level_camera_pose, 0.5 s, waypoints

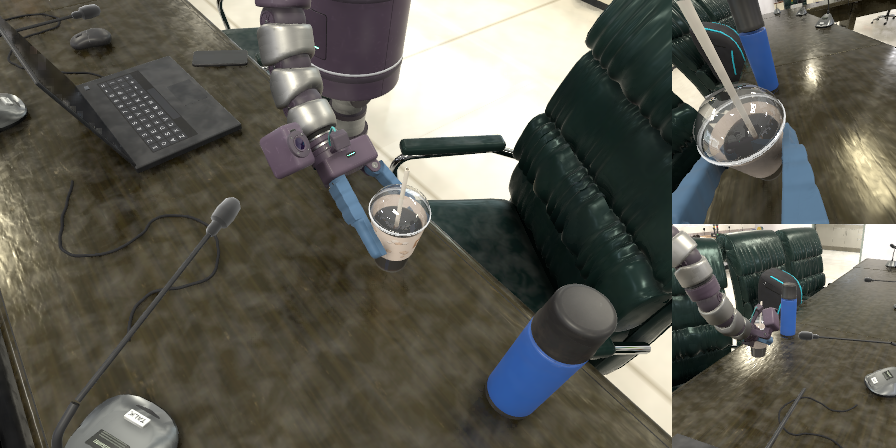R 94 604 461, 49 52 -70, -83 2 -56, 84. Camera 1449, 3 76 65, 100 -3 0
R524651365549552430417502444084

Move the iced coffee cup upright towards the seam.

R535653349546552428416502446076
